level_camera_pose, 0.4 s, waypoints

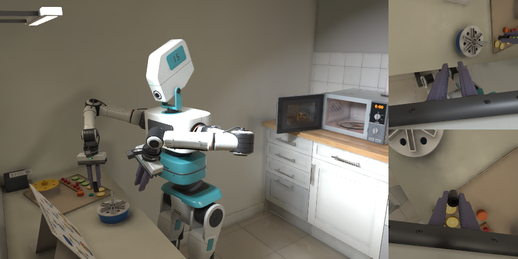R -508 683 1451, 0 100 0, -100 0 -3, 23. L -234 555 1170, -35 86 36, -59 -50 63, 22. Base. Camera 778, -1 27 96, 100 3 0
R373671613500600500400500497023 L442639542465586536441450563022 B500500500

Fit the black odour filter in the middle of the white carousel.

R396649587500600500403500474020
